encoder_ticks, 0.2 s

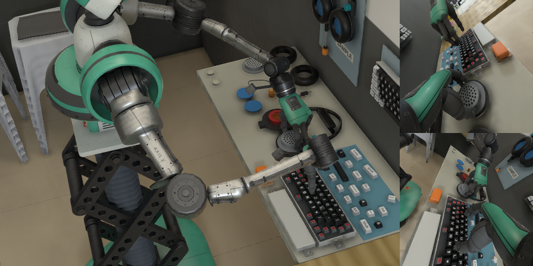R joints 18 56 -7 89 91 -83 -67, 444 -366 87, 1 0 -100, 34 94 0, 71, tips 15 4 124, 24 90 125, 6 90 125, -10 40 66, -21 39 59. L joints 72 4 -90 63 87 -45 -26, 483 -157 33, 1 0 -100, -19 98 -1, 59, tips 14 -7 124, 24 -81 125, 6 -82 125, -10 -43 56, -22 -42 51. Torso joints 328. Base. Camera -58 -1369 1249, 16 73 -66, 95 -29 -9
2251,2689,1967,3057,3083,1103,1289,71,15,4,124,24,90,125,6,90,125,-10,40,66,-21,39,59,2865,2099,1025,2770,3042,1539,1749,59,14,-7,124,24,-81,125,6,-82,125,-10,-43,56,-22,-42,51,328,0,0,2048

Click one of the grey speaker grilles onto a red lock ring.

2261,2686,1962,3049,3082,1099,1287,72,15,3,124,24,90,125,6,90,125,-10,40,66,-21,40,59,2862,2092,1034,2754,3050,1530,1732,45,16,-27,123,24,-73,124,6,-74,123,-10,-43,56,-21,-42,51,327,0,0,2048
